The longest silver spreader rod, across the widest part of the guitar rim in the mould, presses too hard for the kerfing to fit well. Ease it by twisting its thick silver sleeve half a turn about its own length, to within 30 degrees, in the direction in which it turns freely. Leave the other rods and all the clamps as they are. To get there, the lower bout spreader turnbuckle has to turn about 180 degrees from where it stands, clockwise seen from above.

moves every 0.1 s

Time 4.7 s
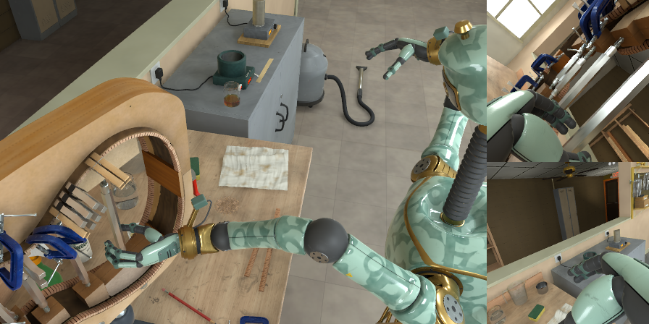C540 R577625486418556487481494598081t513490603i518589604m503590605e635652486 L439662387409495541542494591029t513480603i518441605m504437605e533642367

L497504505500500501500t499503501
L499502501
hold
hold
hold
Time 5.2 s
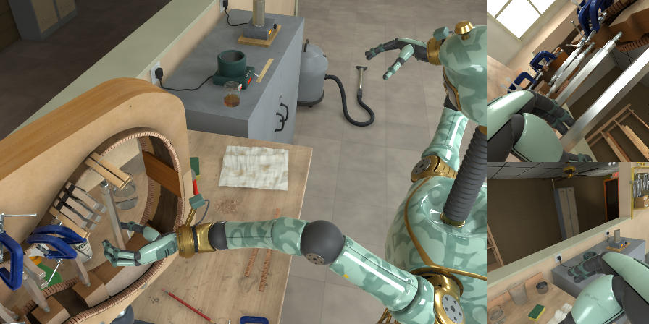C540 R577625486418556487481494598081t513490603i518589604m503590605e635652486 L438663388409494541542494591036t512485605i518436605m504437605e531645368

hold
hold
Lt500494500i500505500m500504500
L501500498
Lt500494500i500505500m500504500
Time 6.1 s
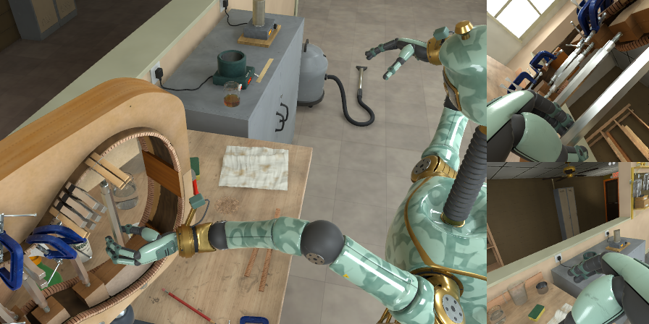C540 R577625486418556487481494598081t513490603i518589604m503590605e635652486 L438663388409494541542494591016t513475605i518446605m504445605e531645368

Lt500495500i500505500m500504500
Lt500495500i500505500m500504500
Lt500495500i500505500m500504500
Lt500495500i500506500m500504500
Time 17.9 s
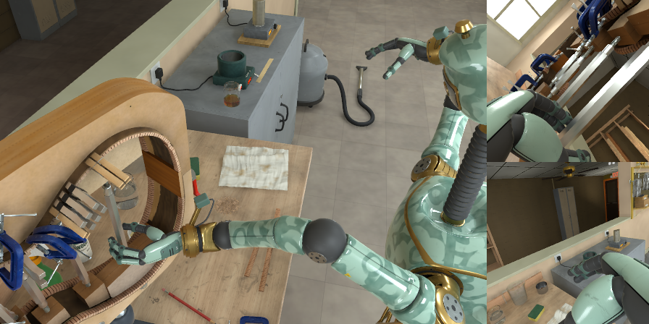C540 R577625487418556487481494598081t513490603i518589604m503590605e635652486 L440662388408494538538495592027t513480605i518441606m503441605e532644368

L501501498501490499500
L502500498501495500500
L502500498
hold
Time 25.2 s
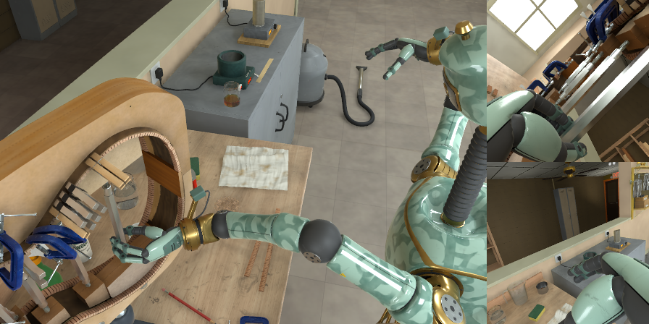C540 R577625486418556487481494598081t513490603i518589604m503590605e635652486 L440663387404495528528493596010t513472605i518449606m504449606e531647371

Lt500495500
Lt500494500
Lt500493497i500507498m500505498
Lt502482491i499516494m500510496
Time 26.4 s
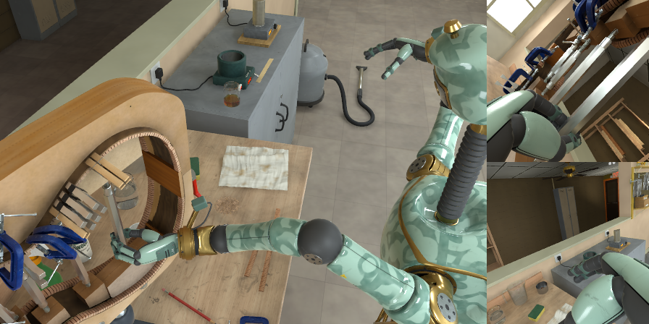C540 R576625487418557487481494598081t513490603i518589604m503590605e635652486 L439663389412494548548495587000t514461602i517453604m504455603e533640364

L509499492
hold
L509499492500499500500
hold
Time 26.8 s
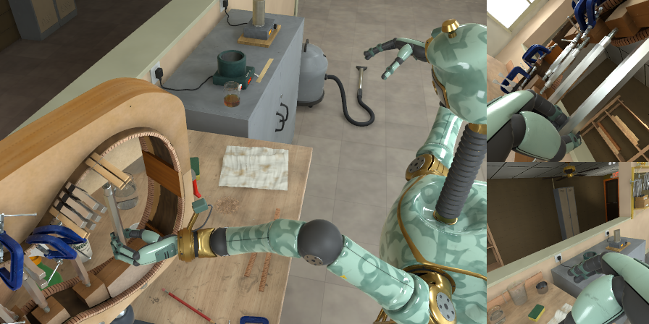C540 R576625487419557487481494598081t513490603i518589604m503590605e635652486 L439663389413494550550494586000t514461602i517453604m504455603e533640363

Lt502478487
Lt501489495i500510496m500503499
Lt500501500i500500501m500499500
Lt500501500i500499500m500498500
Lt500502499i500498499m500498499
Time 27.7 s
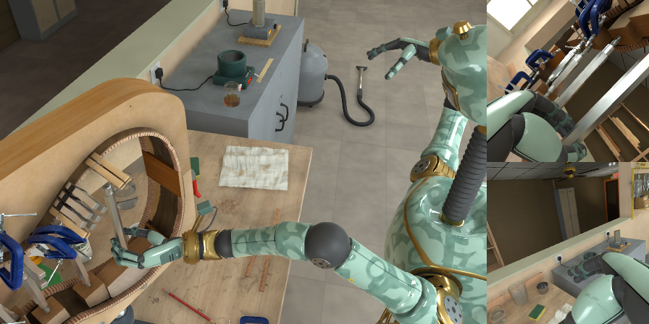C540 R578625486418556487481494598081t513490603i518589604m503590605e635652486 L442662387413493549549494587021t513475604i517441605m504442604e533640363

Lt500510500i500494500m499493500
Lt500503500i501501500m499499501
L502502498t500499501m500502501
L508501496
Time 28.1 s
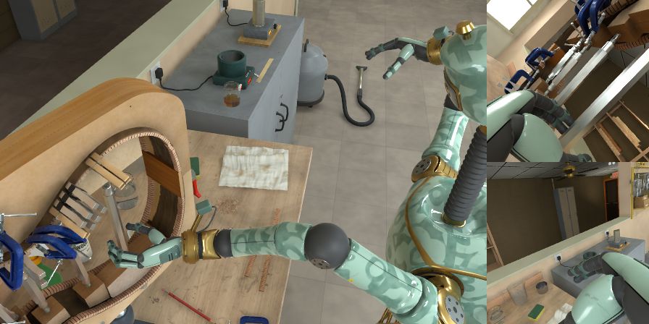C540 R577625487418556487481494598081t513490603i518589604m503590605e635652486 L441663388413494549549494587036t513485604i518436605m503436605e532641364

L517498491i500501500
L525496488
L531493486
L534491484
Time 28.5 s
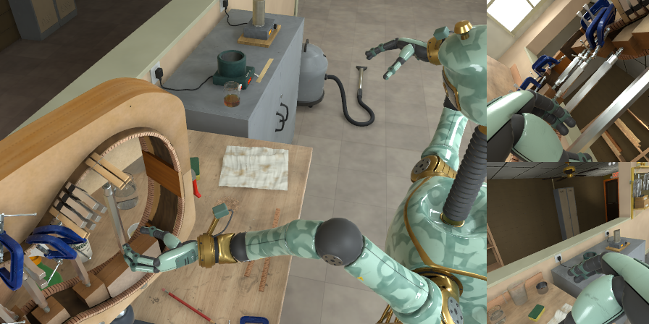C540 R577625486418556487481494598081t513490603i518589604m503590605e635652486 L451661384413494549549494587034t513484605i518437605m504437605e537634360

L535488483
L535486483
L531487485e523481490
L525488487
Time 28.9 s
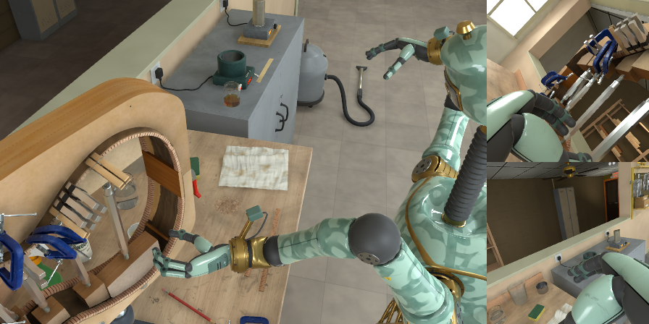C540 R577625486418556487481494598081t513490603i518589604m503590605e635652486 L465656377413494549549494587034t513484605i518437605m504437605e547624353

L518491490
L512494493
L506497495
hold
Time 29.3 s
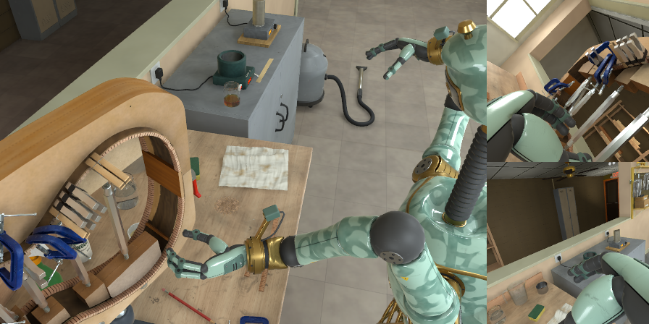C540 R577625486418556487481494598081t513490603i518589604m503590605e634652487 L471653375413494549549494587034t513484605i518437605m504437605e552621351

hold
hold
hold
hold
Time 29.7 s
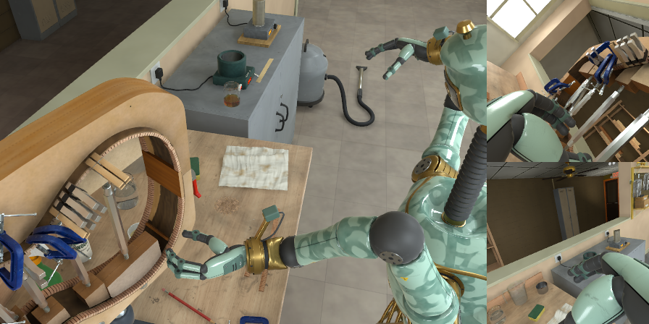C540 R577625486418556487481494598081t513490603i518589604m503590605e634652486 L471653375413494549549494587034t513484605i518437605m504437605e552621351

hold
hold
hold
hold
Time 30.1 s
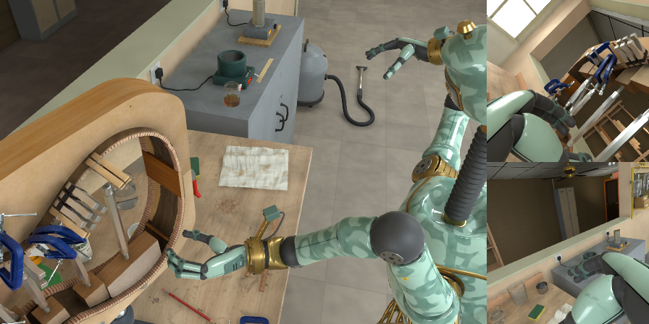C540 R577625486418556487481494598081t513490603i518589604m503590605e634652486 L471653375413494549549494587034t513484605i518437605m504437605e552621351

hold
hold
hold
hold
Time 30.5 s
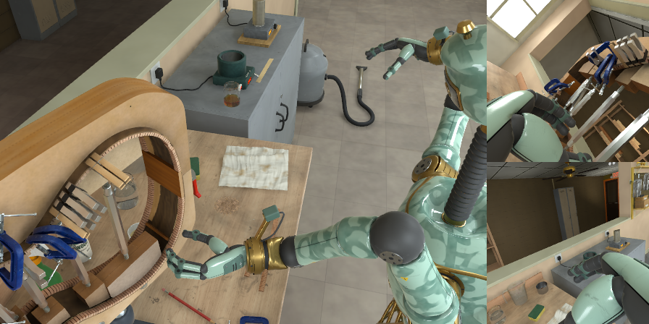C540 R577625486418556487481494598081t513490603i518589604m503590605e634652486 L471653375413494549549494587034t513484605i518437605m504437605e552621351

done
